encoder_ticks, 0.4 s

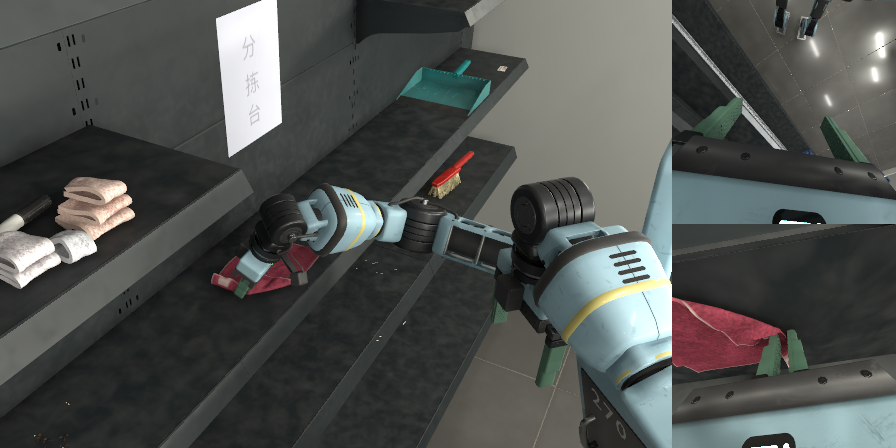R joints 109 50 -69 69 -120 94 -127, 632 -490 1138, 35 -29 -89, 64 77 0, 11. L joints 149 6 -77 82 -50 110 -93, 325 -21 1347, 0 0 -100, 0 100 0, 110. Torso joints 470. Camera 735 515 1949, -23 -80 -55, -96 27 1
3284,2621,1258,2837,683,3117,598,11,3739,2121,1176,2976,1476,3297,992,110,470

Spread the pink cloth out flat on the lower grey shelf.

3286,2619,1258,2834,683,3118,597,22,3739,2121,1176,2975,1476,3297,992,110,470
